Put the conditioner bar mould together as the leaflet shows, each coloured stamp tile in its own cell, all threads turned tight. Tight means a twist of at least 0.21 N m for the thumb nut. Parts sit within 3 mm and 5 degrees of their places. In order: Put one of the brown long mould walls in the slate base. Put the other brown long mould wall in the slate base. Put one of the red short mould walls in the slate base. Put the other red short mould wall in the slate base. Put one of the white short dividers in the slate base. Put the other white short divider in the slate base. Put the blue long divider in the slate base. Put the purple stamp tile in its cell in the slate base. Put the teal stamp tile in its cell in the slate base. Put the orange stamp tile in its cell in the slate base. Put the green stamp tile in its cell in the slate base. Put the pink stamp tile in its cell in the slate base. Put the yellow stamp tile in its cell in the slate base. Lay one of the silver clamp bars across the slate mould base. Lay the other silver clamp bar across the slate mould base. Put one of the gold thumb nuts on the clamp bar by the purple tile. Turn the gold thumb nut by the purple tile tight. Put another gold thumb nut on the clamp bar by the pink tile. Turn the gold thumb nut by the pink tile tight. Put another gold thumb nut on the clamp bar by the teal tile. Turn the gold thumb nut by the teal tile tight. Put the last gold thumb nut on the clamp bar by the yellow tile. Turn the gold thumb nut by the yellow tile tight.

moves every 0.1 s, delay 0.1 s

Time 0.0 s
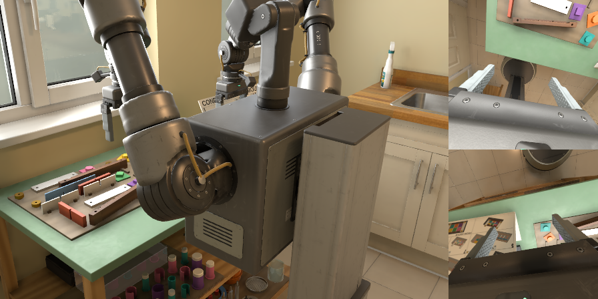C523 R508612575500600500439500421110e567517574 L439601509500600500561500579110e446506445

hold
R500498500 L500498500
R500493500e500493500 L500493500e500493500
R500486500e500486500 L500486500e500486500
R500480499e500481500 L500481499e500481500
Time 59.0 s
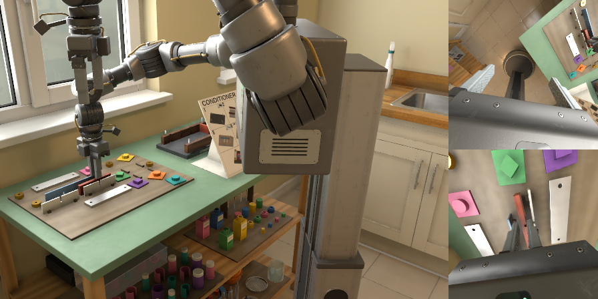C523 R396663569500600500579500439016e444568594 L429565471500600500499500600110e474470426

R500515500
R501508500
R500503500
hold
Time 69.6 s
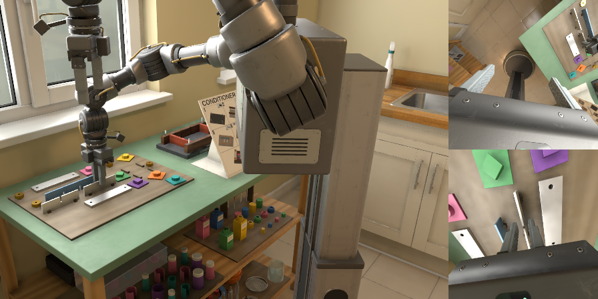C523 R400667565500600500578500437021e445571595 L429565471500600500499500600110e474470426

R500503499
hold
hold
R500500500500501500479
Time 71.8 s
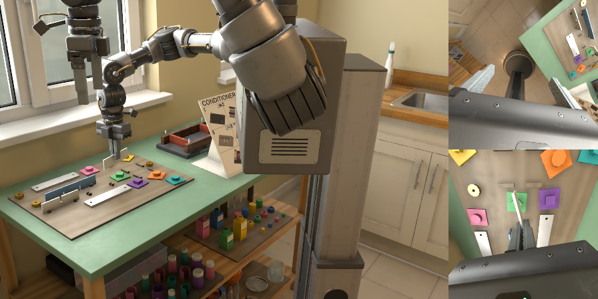C523 R412651584499600500591501458003e457557613 L429565471500600500499500600110e474470426

R537496551500480500500
R537496550500480500500
R537496550501480499500
R537496551501480499500
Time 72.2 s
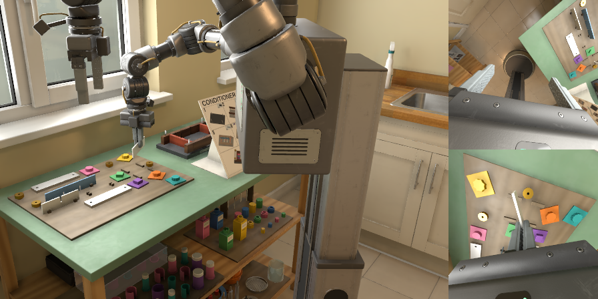C523 R428649607499600500599501487003e476554628 L429565471500600500499500600110e474470426

R536497550500480500500
R537497551500480500500
R537496551501481500500
R537496550501481500500
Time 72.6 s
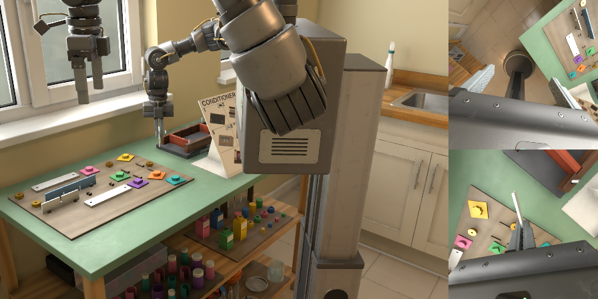C523 R443647630500600500598500517003e495553637 L429565471500600500499500600110e474470426

R537496551500480500500
R536496551500479500500
R536496551501479500500
R536497550501480500500
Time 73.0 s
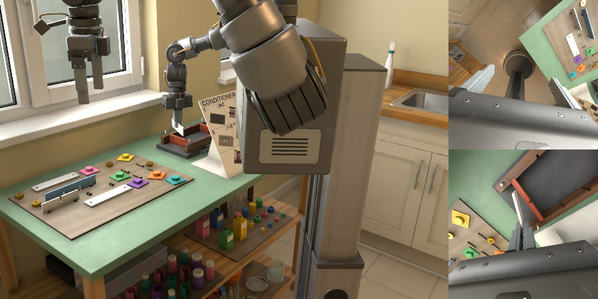C523 R459646653499600499589501546003e511552641 L429565471500600500499500600110e474470426

R536498549501480500500
R534501546501481500500
R530506541501483500500
R521513530501488500500
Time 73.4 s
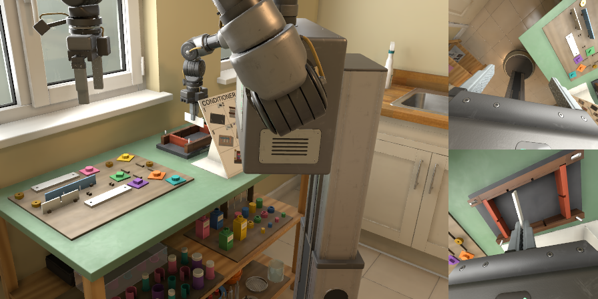C523 R473646675499600500572501570003e518551641 L429565471500600500499500600110e474470426

R513519519501492500500
R506517510
R501512503500498500500
R500506500
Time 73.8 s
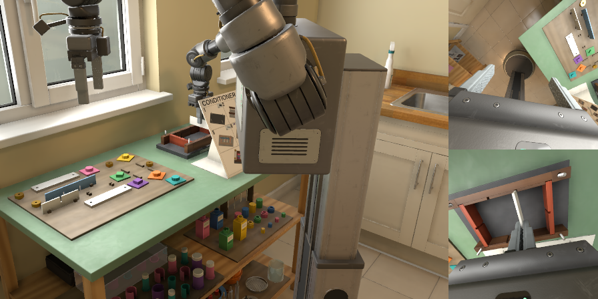C523 R478653683499600500564500577003e515553641 L429565472500600500499500600110e474470426

hold
hold
hold
hold
R500500499
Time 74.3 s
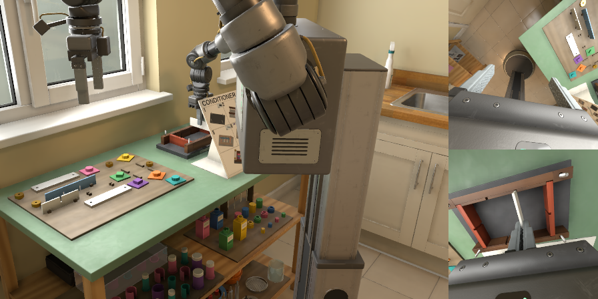C523 R478654682499600500564501577003e514554641 L429565471500600500499500600110e474470426

R500502499
R500505499500501499500
R500506499
R500505500
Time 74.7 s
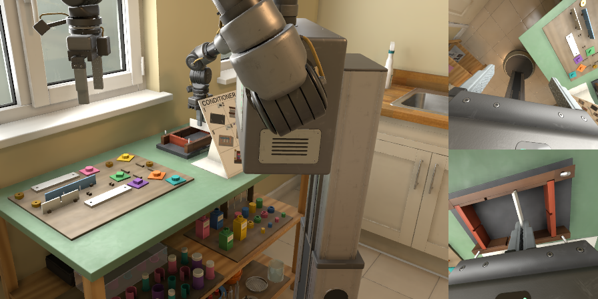C523 R478656682500600500564500577003e513554641 L429565471500600500499500600110e474470426

R500504500
R500502500
hold
R500500499
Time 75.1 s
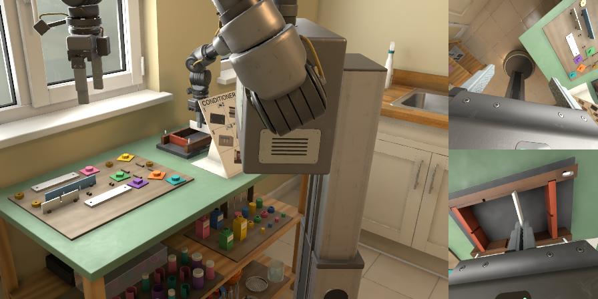C523 R478657682500600500564500577003e512555640 L429565471500600500499500600110e474470426

R499501499
R500502499
R500502500
hold
hold
